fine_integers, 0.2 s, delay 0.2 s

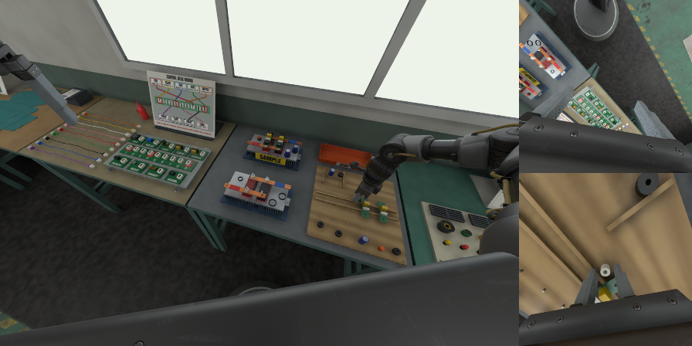R 458 -492 853, 0 0 -100, 66 -75 0, 30. L 400 320 1362, 0 0 -100, -22 98 0, 110. Base. Camera 125 -10 1532, 61 -8 -79, -14 -99 0
45806,-49155,85317,-29328,-11162,14,2980,40007,32040,136161,3463,-31224,-60,11000,0,0,0

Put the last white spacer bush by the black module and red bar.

45748,-49163,85063,-29334,-11161,13,0,39994,32043,136166,3463,-31226,-59,11000,5,-2,-3
